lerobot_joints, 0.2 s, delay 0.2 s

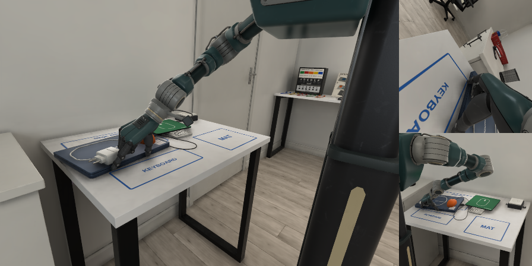R joints 66 25 -116 101 20 -29 25, 419 89 765, 33 0 -94, 5 100 1, 73, tips 12 -12 122, 19 109 123, 6 44 74, -10 40 66, -21 39 60. Torso joints 749. Base. Camera -39 430 1027, 53 -80 -30, -83 -56 5
{"j1.pos": 65.8, "j2.pos": 24.8, "j3.pos": -115.7, "j4.pos": 101.2, "j5.pos": 19.8, "j6.pos": -28.7, "j7.pos": 24.5, "grip.pos": 77, "thumb_x.pos": 11.8, "thumb_y.pos": -12.0, "thumb_z.pos": 122.2, "index_x.pos": 18.5, "index_y.pos": 109.2, "index_z.pos": 122.6, "middle_x.pos": 6.1, "middle_y.pos": 43.9, "middle_z.pos": 74.0, "ring_x.pos": -9.7, "ring_y.pos": 40.5, "ring_z.pos": 66.0, "little_x.pos": -21.5, "little_y.pos": 38.9, "little_z.pos": 59.6, "t1.pos": 749.1, "forward.pos": 0.0, "left.pos": 0.0, "turn_left.pos": 0.0}

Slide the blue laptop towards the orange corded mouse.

{"j1.pos": 70.9, "j2.pos": 22.1, "j3.pos": -118.1, "j4.pos": 91.2, "j5.pos": 28.0, "j6.pos": -22.9, "j7.pos": 23.4, "grip.pos": 61, "thumb_x.pos": 7.8, "thumb_y.pos": -13.0, "thumb_z.pos": 121.2, "index_x.pos": 10.3, "index_y.pos": 98.2, "index_z.pos": 125.0, "middle_x.pos": 6.1, "middle_y.pos": 43.9, "middle_z.pos": 74.1, "ring_x.pos": -10.7, "ring_y.pos": 39.5, "ring_z.pos": 66.0, "little_x.pos": -21.7, "little_y.pos": 38.9, "little_z.pos": 59.3, "t1.pos": 749.0, "forward.pos": 0.0, "left.pos": 0.0, "turn_left.pos": 0.0}
